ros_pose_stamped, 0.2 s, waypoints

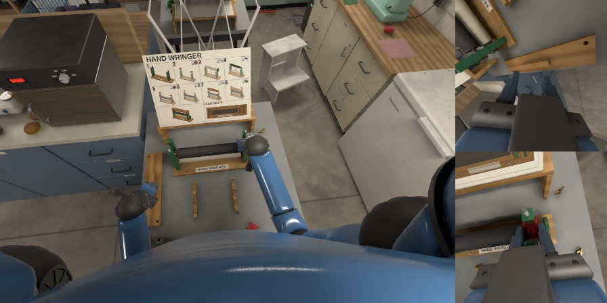R 538 -141 165, 57 0 -82, 0 -100 0, 31. L 369 262 154, 49 8 -87, -71 60 -35, 49. Base. Head -7 62. Camera 94 -8 930, 47 -6 -88, -12 -99 0
right_pose: {position: {x: 0.5378, y: -0.1407, z: 0.1654}, orientation: {x: -0.954, y: -0.002, z: -0.298, w: 0.001}}
right_gripper: {position: 0.0308}
left_pose: {position: {x: 0.3690, y: 0.2615, z: 0.1541}, orientation: {x: -0.438, y: 0.861, z: -0.080, w: 0.246}}
left_gripper: {position: 0.0493}
base: {forward: 0.0000, left: 0.0000, turn_left: 0.000}
head: {pan: -0.120, tilt: 1.077}

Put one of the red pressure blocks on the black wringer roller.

right_pose: {position: {x: 0.5378, y: -0.1407, z: 0.1598}, orientation: {x: -0.954, y: -0.002, z: -0.299, w: 0.001}}
right_gripper: {position: 0.0249}
base: {forward: -0.0002, left: -0.0001, turn_left: 0.000}
